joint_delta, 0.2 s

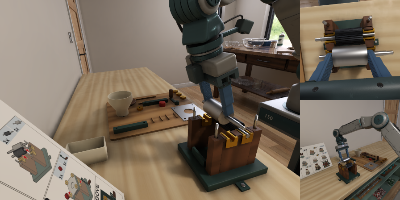R joints 11 39 32 74 -13 91 22, 577 85 178, -32 1 -95, 3 100 0, 62. Torso joints 491. Base. Camera 824 374 342, -25 -89 -39, -95 30 -6

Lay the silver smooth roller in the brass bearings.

R509512514515485479505489
